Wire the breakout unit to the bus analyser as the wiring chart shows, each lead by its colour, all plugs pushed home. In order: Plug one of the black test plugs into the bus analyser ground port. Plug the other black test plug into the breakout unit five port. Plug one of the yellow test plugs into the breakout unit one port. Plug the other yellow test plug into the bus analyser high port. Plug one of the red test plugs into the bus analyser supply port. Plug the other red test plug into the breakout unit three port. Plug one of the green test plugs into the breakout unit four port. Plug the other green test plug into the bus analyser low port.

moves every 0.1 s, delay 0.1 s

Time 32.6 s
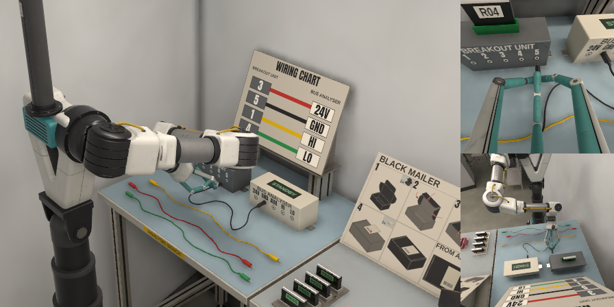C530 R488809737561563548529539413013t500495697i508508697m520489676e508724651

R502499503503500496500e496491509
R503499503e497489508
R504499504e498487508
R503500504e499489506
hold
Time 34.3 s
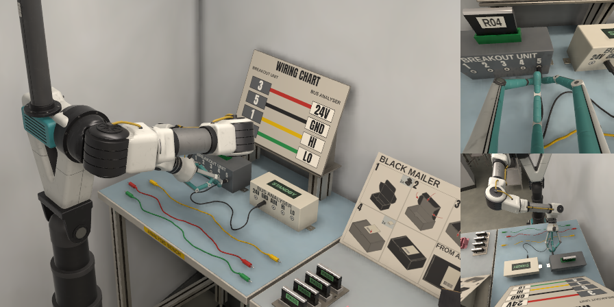C530 R491808741561562549530539413013t500499695i507513697m520489676e506718655

R511498508i499489499
hold
R506498503
R503499500
R499499497
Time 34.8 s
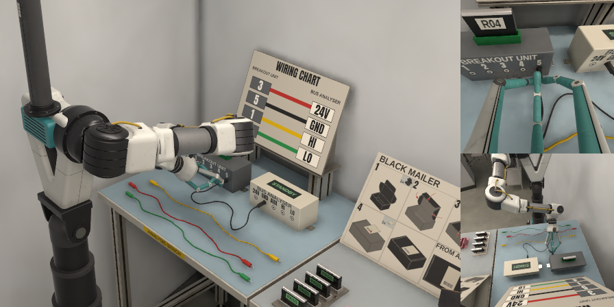C530 R492808741561562549530539413013t500499695i507512697m520489676e506718655

R496500495
hold
R496499498t500502499i497493498
Ri496496498
hold
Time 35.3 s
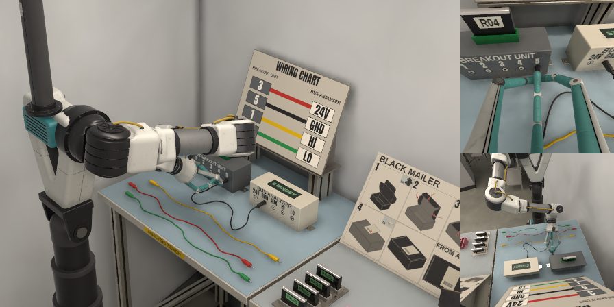C530 R492808740562561549530540413013t500496696i509507697m520488676e506718655

Rt500501500i496497499
Rt500495500i505503500
Rt500496499i504502499
Rt500496499
Rt500496502i502500501
Ri500499501
Rt500497502i499498501
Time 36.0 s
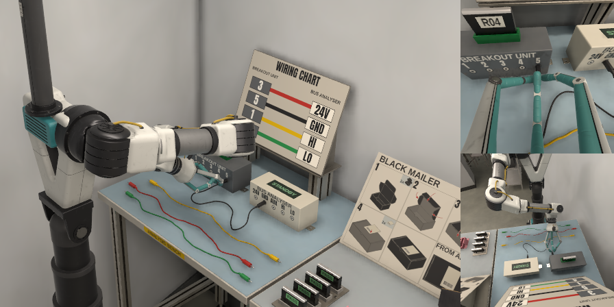C530 R491808740562561549530540413021t500489697i513509697m520488676e506719655

Rt500497502i500499502
hold
Rt500498501
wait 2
R497492498
R494485497500499500500
R490476495500495500500
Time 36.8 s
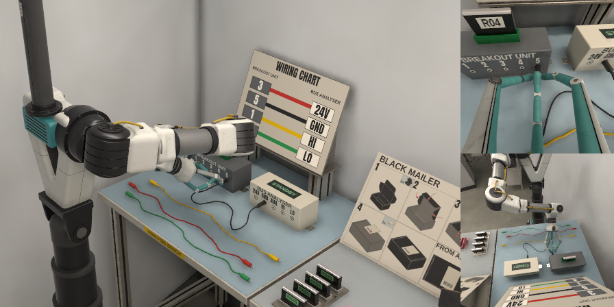C530 R490806739561561550530540413023t500485699i513508700m520489676e507717655

R486473494499489500500
R483477495499481501500e517472483
R480484495499474501500e519470478
R479492496498469501500
R478496497498466501500
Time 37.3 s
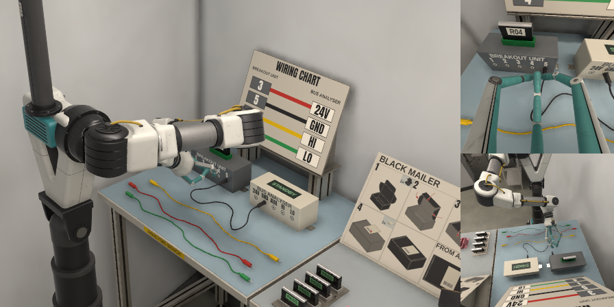C530 R482798738542563566557538427023t500485699i513508700m520489676e513706648

R478498499497465501500
R478498500497464502500
R478499500497464502500e515481468
R478501500497465501500e514492468
R478504501497465501500e511496474
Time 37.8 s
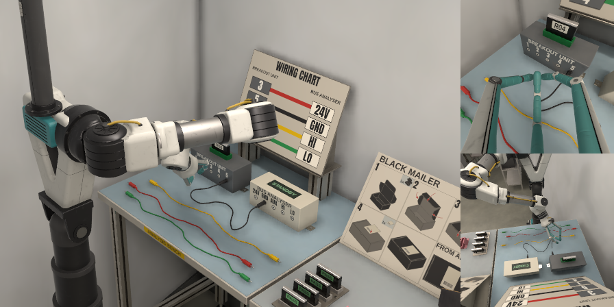C530 R470799738503566575586536464023t500485699i513508700m520489676e520698636

R478506502498464501500e505489488
R478506504498464501500
R477506505498464500500e483458533
R477506507498465500500
R478507509498467499500
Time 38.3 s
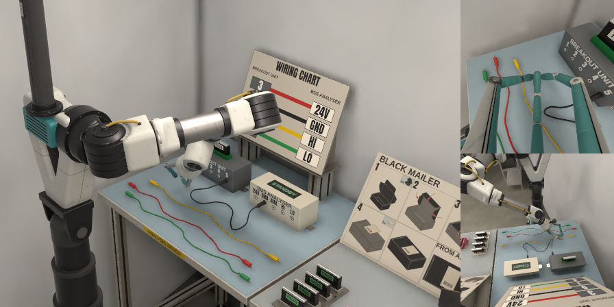C530 R458803739465569564593536512023t500485699i513508700m520489676e517687641

R478511510498472499500
R477516511498478499500
R480518510499486500500
R486516509499492500500
R492510506
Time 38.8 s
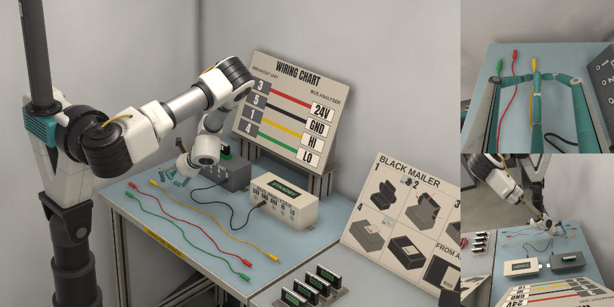C530 R449809742451570552587535535023t500485699i513508700m520489676e501680662

hold
hold
hold
R495502502
R490505505
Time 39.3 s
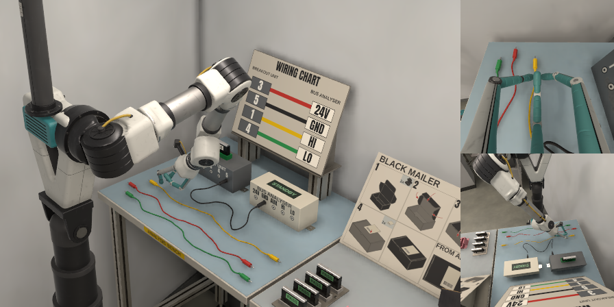C530 R449810743450570551587536535023t500485699i513508700m520489676e500681664

R484509510500499500500
R481512514
R482514513
R485513510
R491510506
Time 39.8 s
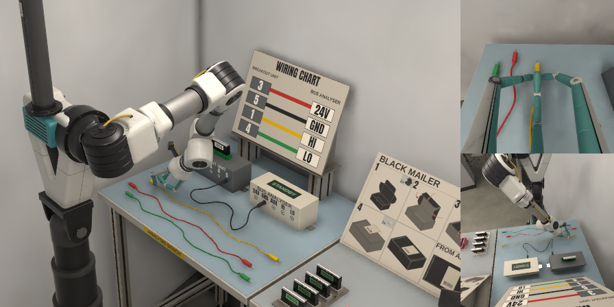C530 R441816748450570550586536536023t500485699i513508700m520489676e496687669

R495507503
hold
hold
hold
Rt500505500i494496499
Rt500510497i492495497
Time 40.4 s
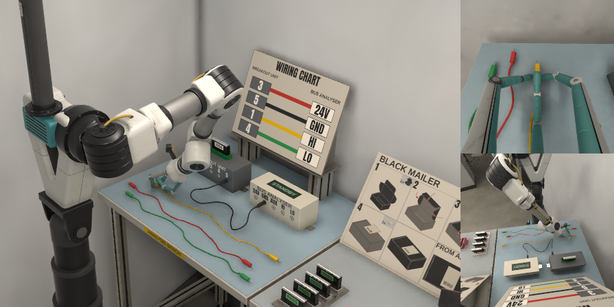C530 R441818749450570550586536536021t500486699i512507699m520489676e495689670

Rt500510497i492495497
Rt500510497i491496497
Rt500510496
R499500500
Ri491494496
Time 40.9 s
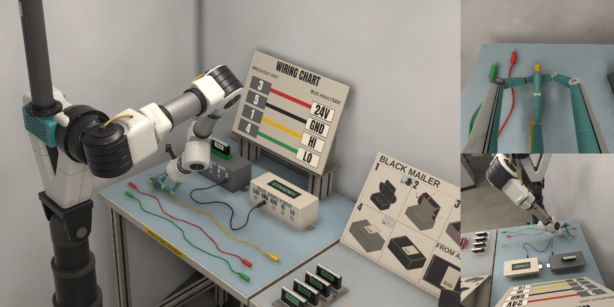C530 R441817748450570550586536536014t500494697i509507699m520489676e495689670

Rt500507497
hold
hold
R499492500
R499484500
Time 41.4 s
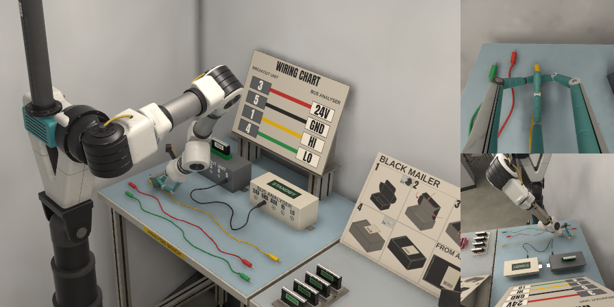C530 R441817748450570550586536536015t500494697i509507699m520489676e495689670

R499476500
R499475500
R498483500500499500500
hold
Ri493491497
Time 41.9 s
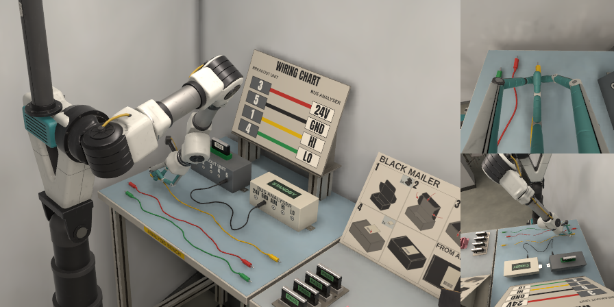C530 R441809748450570550586536537014t500495696i508509698m520489676e494681669

R499499500
Ri494491497
R499498500500501500500
R499497501500504500500
R500496501500508500500
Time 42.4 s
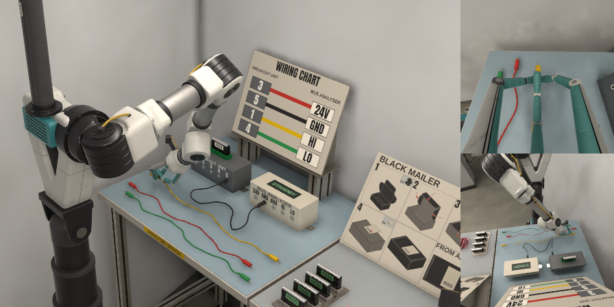C530 R441809749450570551586536536014t500494696i508508699m520489676e495681669

R500493502500515500500
R501491503500523499500
R501488503500529500500e543541458
R502487503500533500500e541558455
R504485504500534499500e529563463
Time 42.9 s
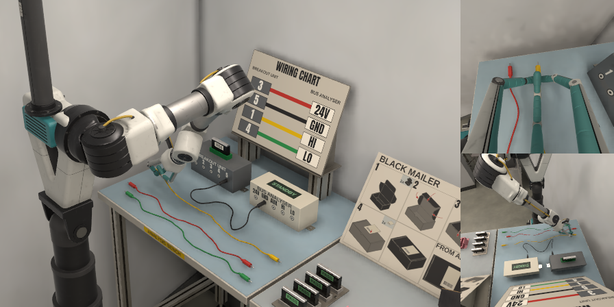C530 R442806751466570562593536510014t500495696i508508699m520489676e508692656

R505484506500535499500e514556478
R505486508500536499500e500547495
R504490509500536499500e489538510
R503495509500536499500e479535521
R502499509500536499500e473532527
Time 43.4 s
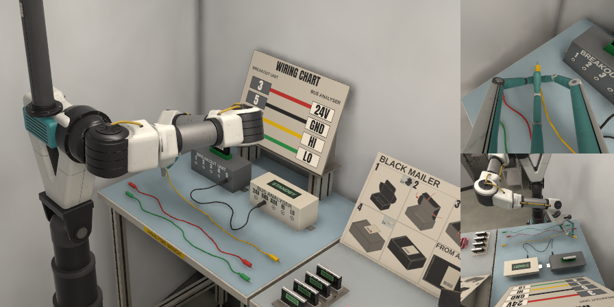C530 R448800754502571570585535461014t500495696i508508699m520489676e508712654

R502502510501536499500e467528532
R502503510501536499500
R503504511500535499500
R504505512500534499500
R507509513500530499500e461511530
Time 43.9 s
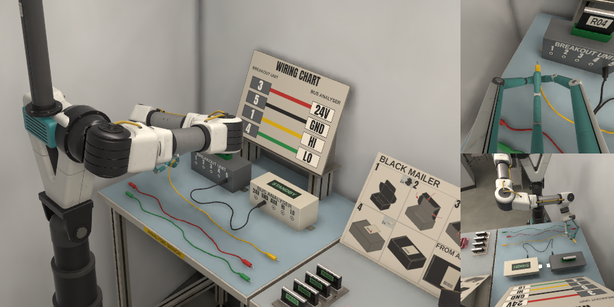C530 R452802758537571559553536423014t500495696i508508699m520489676e493723667

R509512514500524499500e466503526
R513513515500516499500e477499518
R514513515
R512510512500503500500
R508505508
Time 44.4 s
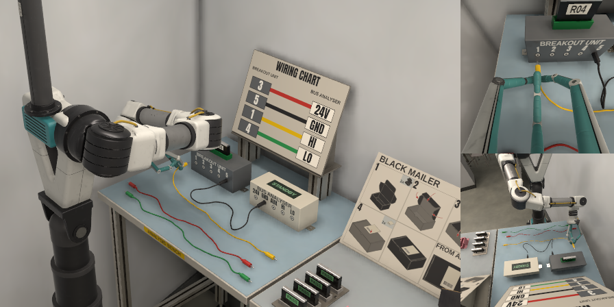C530 R458807763553571546530535411014t500495696i508508699m520489676e483725674

R504501504
hold
hold
hold
R501500502500502500500
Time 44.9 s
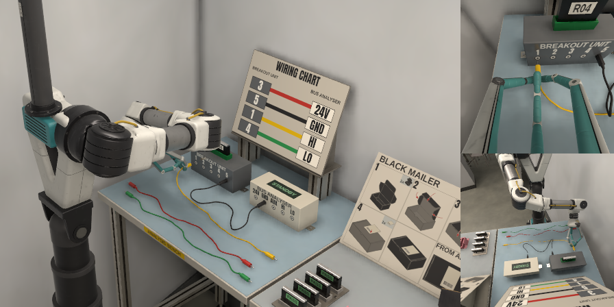C530 R460808765553571546530535411014t500495696i508508699m520489676e483725674

R503500505499504501500
R504500506
R504500505
R503500504
R503499503
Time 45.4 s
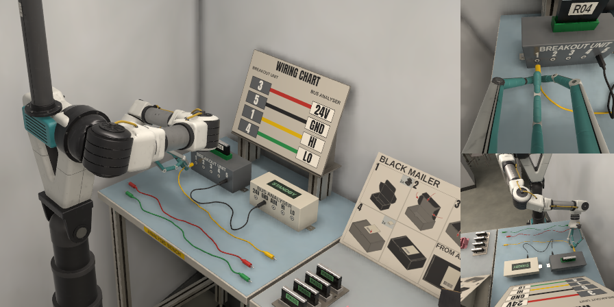C530 R462809767554572543526535410014t500495696i508508699m520489676e482725675

hold
R500499501
hold
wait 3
R500499500
hold
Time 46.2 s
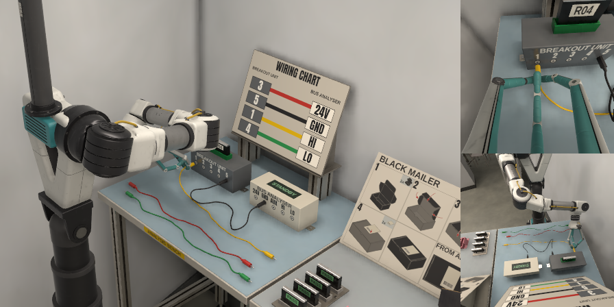C530 R462809767554572543526535410014t500495696i508508699m520489676e482725675

hold
R503499503
R505498506
R507498507
R508498508
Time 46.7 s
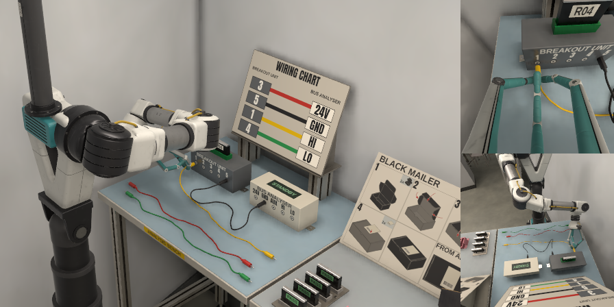C530 R463808768554572543526535410013t500496696i506510698m520489676e482725675

R508498508
R509498508
R510498508t500503499i498487498
R512498508t500501500i499487498
Ri500487498
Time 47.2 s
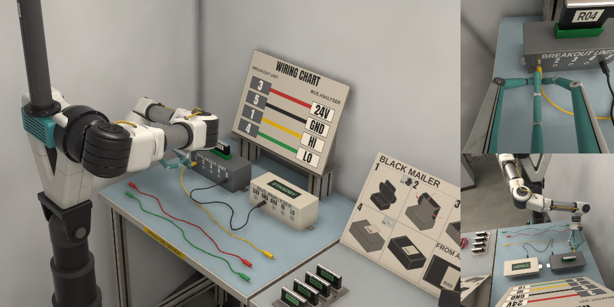C530 R465808771554572543526534410013t500498695i504513698m520489676e482725675

hold
R505500502i501486499
R502501499
R499501496
R496501494
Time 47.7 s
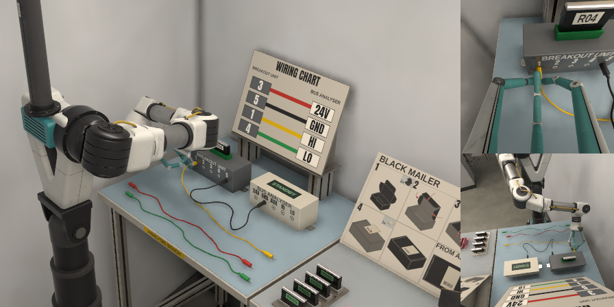C530 R465808770554572543526535410013t500497695i505512698m520489676e482725675

R496501495
Rt500504498i498491498
Rt500506498i496493498
Rt500505498i495494497
Rt500504499
Rt500503499i494494497
Rt500502499
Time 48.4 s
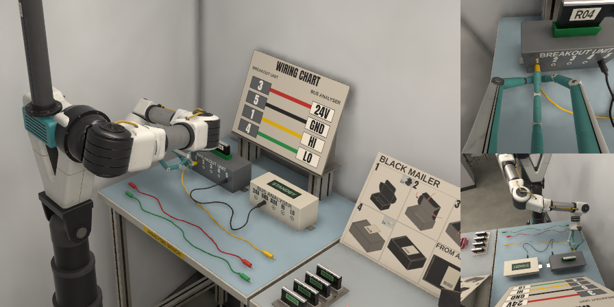C530 R464809769554572543526535410014t500494697i508507699m520489676e482725675

R497499500
R496499499
hold
hold
Rt500501500i493495497
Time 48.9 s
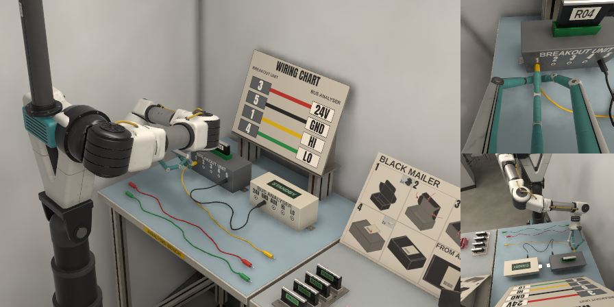C530 R464809769554572543526535410014t500493696i508507699m520489676e482725675

Ri492496497
hold
Rt500496500i504502500
Rt500496499i504501499
Ri504500499
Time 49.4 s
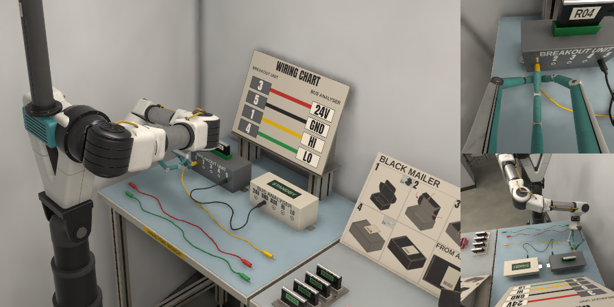C530 R463809769554572544526535410019t500489696i511508698m520489676e482725675

Rt500501500i504501500
Ri502501501
Rt500500501i500501501
Rt500497502i500500501
Rt500496502i500499501
Rt500496502
hold
Rt500498501
hold
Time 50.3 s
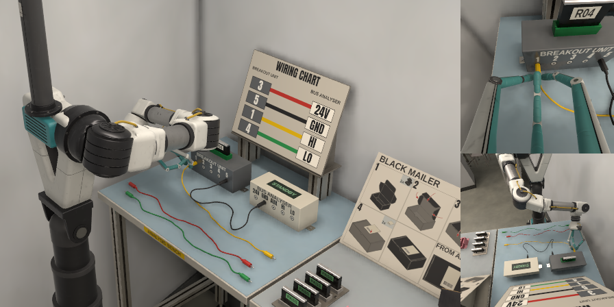C530 R464809769554572543526535410023t500485699i513508699m520489676e482725675

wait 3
R500499500
hold
hold
R498492498
R497484495500501499500
R500476485500505499500
R505473474500510500500
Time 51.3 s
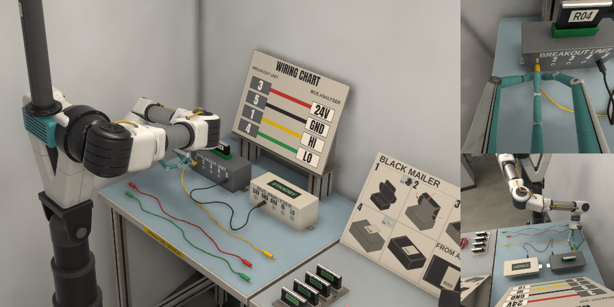C530 R464805767555572543525535410023t500485699i513508699m520489676e483723675

R515477460500517500500e514483495
R523484449500523500500e514477496
R531492441500528500500e515470496
R535496437499531500500e515475494
R537498436499532500500e518481489
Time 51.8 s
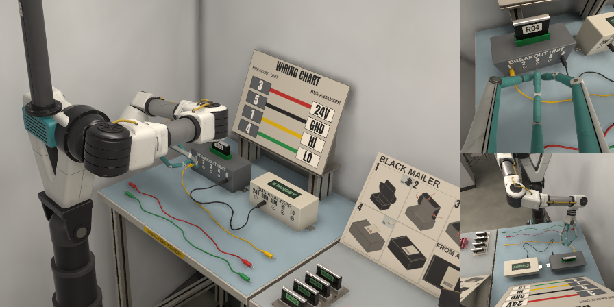C530 R475798744565572523494536407023t500485699i513508699m520489676e491713672

R538499435499532500500e519483487
R538500435499532500500e519481486
R539501435499532500500e519477485
R539503436499532500500e522483480
R539505436499532500500e524487476
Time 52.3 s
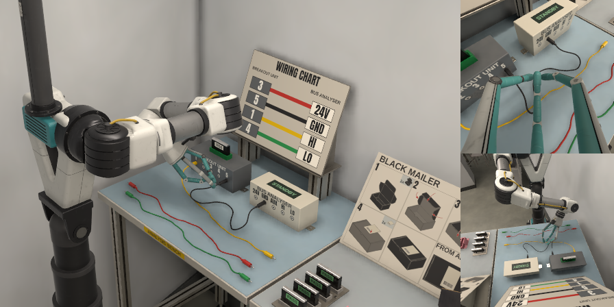C530 R491799717569572495456535417023t500485699i513508699m520489676e500704665

R539507435499532500500e527493470
R540507435499532500500e529498464
R540507436500531500500
R539509438500529500500
R536513443500525500500
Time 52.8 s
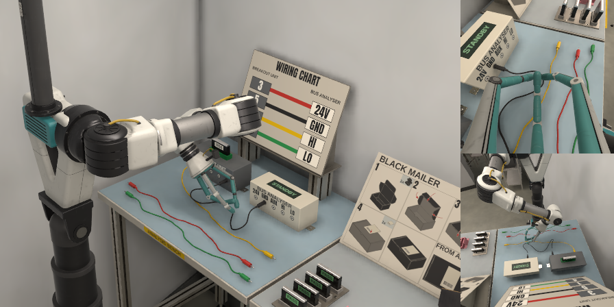C530 R510803685557573462421535449023t500485699i513508699m520489676e513704649

R532517451499520500500
R524518464499512500500
R516515478499506500500
R507509490
hold
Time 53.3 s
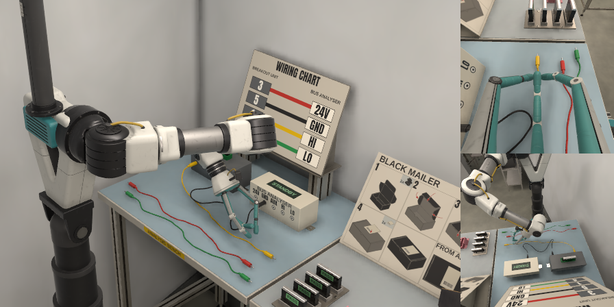C530 R520809669548573451413534465023t500485699i513508699m520489676e519708638

R499500499
hold
hold
R502501497
R507504493500501500500
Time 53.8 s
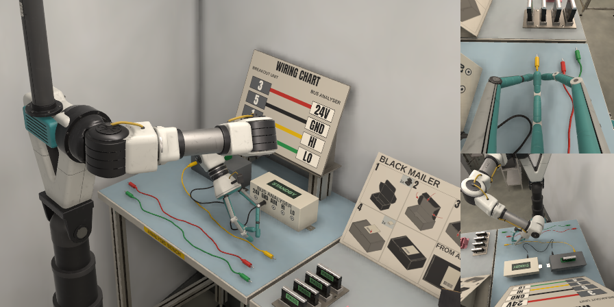C530 R521810668548573451413534465023t500485699i513508699m520489676e519708637

R513508487
R517512484
R516513485500501499500
R512512488
R506510493
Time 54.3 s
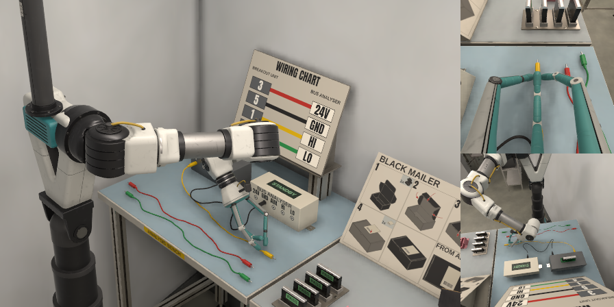C530 R528815663548572450412535466023t500485699i513508699m520489676e521710632

R503507496
hold
hold
hold
R498499500t500506499i495496499
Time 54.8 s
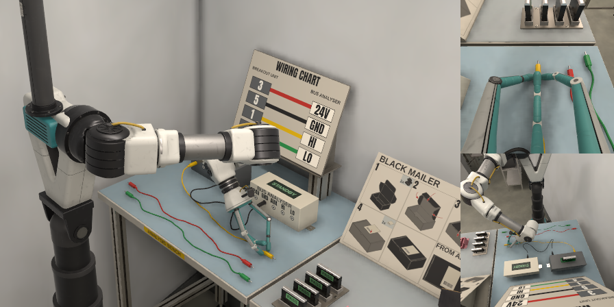C530 R529817662548572450412535466023t500485699i513508699m520489676e521711632

Rt500510497i492495497
Rt500510497i492495497
Rt500510496i492495496
Rt500510496
hold
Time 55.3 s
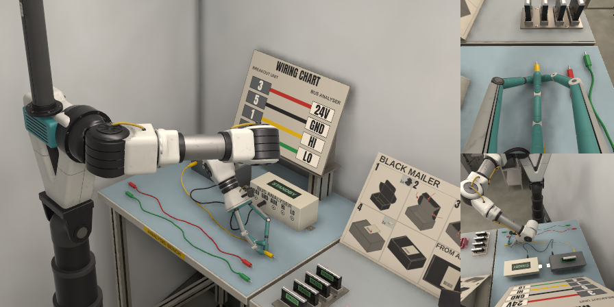C530 R529817662548572450413535466014t500493697i509507698m520489676e521711632

Rt500508497i492493497
Rt500507498
hold
hold
R499491500
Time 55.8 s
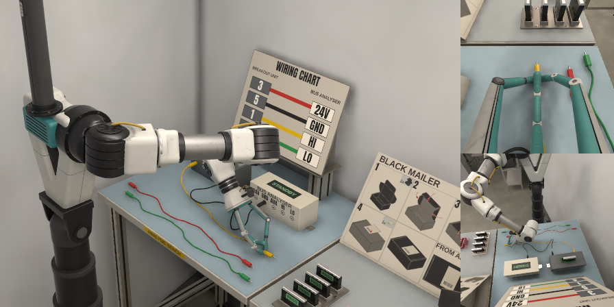C530 R529817662548572450413535466014t500494697i509507698m520489676e521711632

R499483500
R499476500
R498476500
R498482500
hold
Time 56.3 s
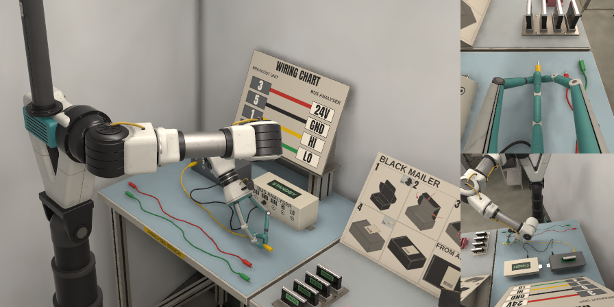C530 R528810662548572451413535466014t500494697i508508698m520489676e522706630

R499496500
hold
hold
hold
R498498501500497500500
R497496503500493500500
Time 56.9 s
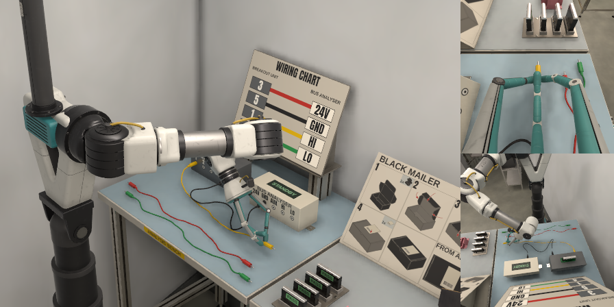C530 R529809662548572451413535466014t500494697i508508698m520489676e522706630

R496492505501486501500
R496489508501479501500e502483497
R496487509501473501500e503478494
R496485510500469500500
R495484511500468500500
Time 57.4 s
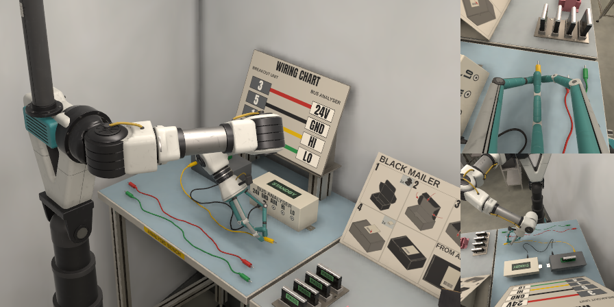C530 R528806666559573466425534444014t500494697i507508698m520489676e523698628

R495485511500467501500
R496488512500467501500
R497491511500467501500
R497495511500467501500
R498499511500467501500e507493465
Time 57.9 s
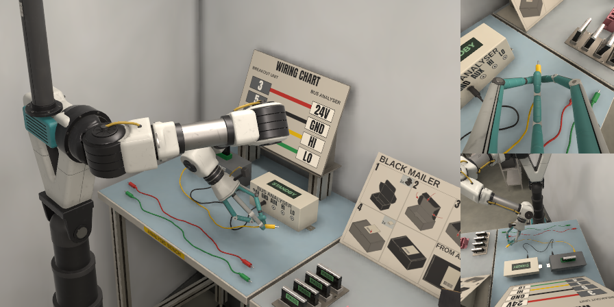C530 R528801673567574498460534415014t500494697i507508698m520489676e525690621

R498502511500466501500e508500457
R499504511500466501500e508508448
R499504511500467501500e506512444
R501506512500469501500e504515442
R504509514500474500500
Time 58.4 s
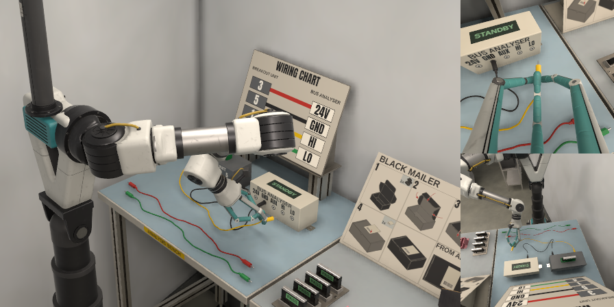C530 R527802680559575530506533406014t500494697i507508698m520489676e528692601

R509511515501479500500
R511514516501487500500e499520476
R513513515500493500500e500521483
R510509511500497500500
R507504508
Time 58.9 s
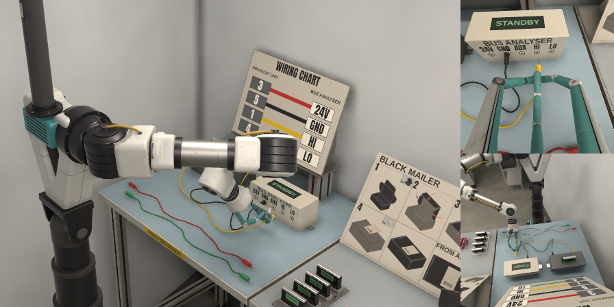C530 R531808687550575543528532410014t500494697i507508698m520489676e528699593

R502501505
hold
hold
hold
R501497501498498502500
R504496503497497504500
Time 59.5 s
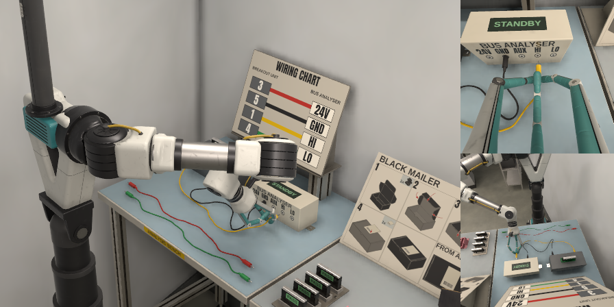C530 R532809689549576543530532410014t500494697i507508698m520489676e528699594

R506495504497496504500
R505497505497497503500e501496493
R504497504498498502500e500501493
R503498504e499506495
R503498504
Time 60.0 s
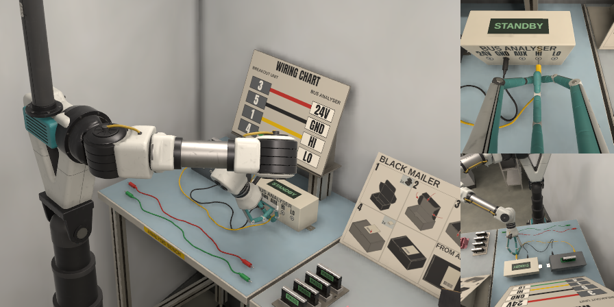C530 R535808690544579542532530410014t500494697i507508698m520489676e528697592

R503499505
hold
R500499502
hold
hold
